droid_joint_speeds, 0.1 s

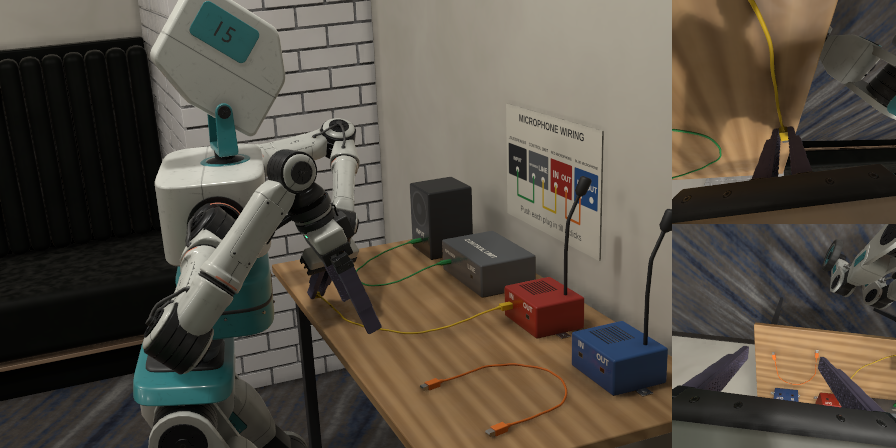R joints 133 107 -84 128 -74 115 -165, 276 -440 1052, 34 6 -94, -17 99 0, 128. L joints 98 26 -120 126 -80 94 32, 243 227 813, -25 52 -82, -90 -43 0, 15. Torso joints 304. Base. Camera 148 -1707 1609, 8 95 -31, 99 -10 -7

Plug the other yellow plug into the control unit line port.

[0.01, -0.04, 0.02, -0.03, 0.02, 0.03, 0.02, 0.00, 0.40, -0.14, 0.22, -0.02, 0.11, 0.29, -0.74, 1.00, -0.012, 0.000, 0.000, 0.00]
